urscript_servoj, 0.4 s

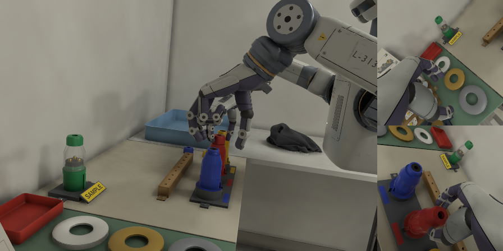R joints 110 36 -106 127 67 -57 63, 448 -26 932, 0 -1 -100, 79 61 0, 45, tips 15 17 124, 24 76 125, 6 77 125, -10 41 61, -22 39 55. L joints 113 95 -86 124 94 -77 16, 416 385 1033, 0 0 -100, -97 26 0, 59, tips 15 -10 124, 24 -84 126, 6 -84 126, -10 -40 66, -21 -39 60. Torso joints 601. Camera 374 938 1171, 17 -96 -21, -98 -20 9
servoj([1.9208, 0.6353, -1.8497, 2.2198, 1.1761, -0.9926, 1.1059]) # right
rq_move(135) # right
set_thumb([0.015, 0.017, 0.124]) # right
set_index([0.024, 0.076, 0.125]) # right
set_middle([0.006, 0.077, 0.125]) # right
set_ring([-0.010, 0.041, 0.061]) # right
set_little([-0.022, 0.039, 0.055]) # right
servoj([1.9763, 1.6585, -1.5081, 2.1651, 1.6393, -1.3524, 0.2747]) # left
rq_move(98) # left
set_thumb([0.015, -0.010, 0.124]) # left
set_index([0.024, -0.084, 0.126]) # left
set_middle([0.006, -0.084, 0.126]) # left
set_ring([-0.010, -0.040, 0.066]) # left
set_little([-0.021, -0.039, 0.060]) # left
set_torso([0.601])

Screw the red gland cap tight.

servoj([1.8414, 0.7038, -1.7993, 2.0469, 1.7093, -0.7905, 0.0336]) # right
set_thumb([0.015, 0.016, 0.124]) # right
set_middle([0.006, 0.076, 0.125]) # right
set_ring([-0.010, 0.039, 0.064]) # right
set_little([-0.021, 0.039, 0.058]) # right
servoj([1.9762, 1.6570, -1.5080, 2.1639, 1.6389, -1.3533, 0.2748]) # left
